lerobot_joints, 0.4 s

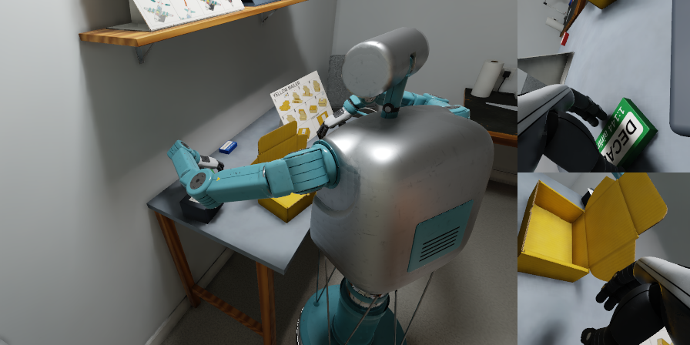R joints 77 48 -62 130 75 -71 4, 417 -98 162, 14 -3 -99, 32 95 1, 37, tips 15 21 124, 21 73 126, 4 73 125. L joints 62 47 -44 55 99 -73 -102, 601 380 21, 34 2 -94, -5 100 0, 79, tips 15 -1 126, 21 -94 126, 4 -95 125. Torso joints 266. Base. Camera -367 532 734, 75 -29 -60, -40 -91 -5
{"right_j1.pos": 77.0, "right_j2.pos": 48.3, "right_j3.pos": -61.9, "right_j4.pos": 130.3, "right_j5.pos": 74.7, "right_j6.pos": -70.9, "right_j7.pos": 3.8, "right_grip.pos": 39, "right_thumb_x.pos": 15.3, "right_thumb_y.pos": 20.8, "right_thumb_z.pos": 124.2, "right_index_x.pos": 20.9, "right_index_y.pos": 73.2, "right_index_z.pos": 125.6, "right_middle_x.pos": 4.0, "right_middle_y.pos": 72.6, "right_middle_z.pos": 125.1, "left_j1.pos": 62.2, "left_j2.pos": 47.0, "left_j3.pos": -43.8, "left_j4.pos": 54.8, "left_j5.pos": 99.3, "left_j6.pos": -72.8, "left_j7.pos": -101.9, "left_grip.pos": 82, "left_thumb_x.pos": 15.2, "left_thumb_y.pos": -0.6, "left_thumb_z.pos": 125.6, "left_index_x.pos": 21.0, "left_index_y.pos": -94.1, "left_index_z.pos": 126.3, "left_middle_x.pos": 3.8, "left_middle_y.pos": -95.2, "left_middle_z.pos": 125.5, "t1.pos": 265.9, "forward.pos": 0.0, "left.pos": 0.0, "turn_left.pos": 0.0}

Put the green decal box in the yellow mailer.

{"right_j1.pos": 77.0, "right_j2.pos": 48.3, "right_j3.pos": -62.0, "right_j4.pos": 130.2, "right_j5.pos": 74.7, "right_j6.pos": -70.9, "right_j7.pos": 3.8, "right_grip.pos": 39, "right_thumb_x.pos": 15.5, "right_thumb_y.pos": 20.9, "right_thumb_z.pos": 124.3, "right_index_x.pos": 20.9, "right_index_y.pos": 73.3, "right_index_z.pos": 125.6, "right_middle_x.pos": 4.1, "right_middle_y.pos": 72.6, "right_middle_z.pos": 125.1, "left_j1.pos": 61.8, "left_j2.pos": 46.5, "left_j3.pos": -43.7, "left_j4.pos": 54.0, "left_j5.pos": 99.1, "left_j6.pos": -72.5, "left_j7.pos": -102.7, "left_grip.pos": 74, "left_thumb_x.pos": 15.2, "left_thumb_y.pos": -7.0, "left_thumb_z.pos": 125.6, "left_index_x.pos": 21.3, "left_index_y.pos": -88.3, "left_index_z.pos": 126.7, "left_middle_x.pos": 3.9, "left_middle_y.pos": -90.2, "left_middle_z.pos": 125.5, "t1.pos": 266.0, "forward.pos": -0.1, "left.pos": -0.1, "turn_left.pos": 0.0}
